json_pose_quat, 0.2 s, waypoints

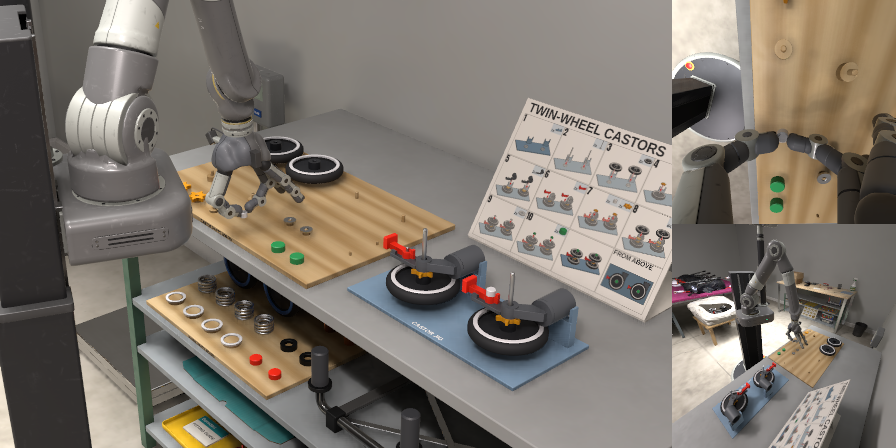R 327 270 48, 4 1 -100, 94 35 4, 8, tips 0 -18 158, 30 116 164, 0 13 160, -30 116 164. Base. Camera -78 -1482 907, 29 85 -44, 95 -32 0
{"arm": {"position": [0.327, 0.270, 0.048], "rotation": [0.011, 0.569, 0.822, 0.016], "gripper": 0.008, "thumb": [0.000, -0.018, 0.158], "index": [0.030, 0.116, 0.164], "middle": [0.000, 0.013, 0.160], "ring": [-0.030, 0.116, 0.164]}, "base": [0.000, 0.000, 0.000]}

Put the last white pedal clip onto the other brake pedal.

{"arm": {"position": [0.347, 0.240, 0.076], "rotation": [0.010, 0.569, 0.822, 0.015], "gripper": 0.000, "thumb": [0.000, -0.017, 0.157], "index": [0.030, 0.112, 0.167], "middle": [0.000, 0.011, 0.159], "ring": [-0.030, 0.112, 0.167]}, "base": [0.000, 0.000, -0.001]}
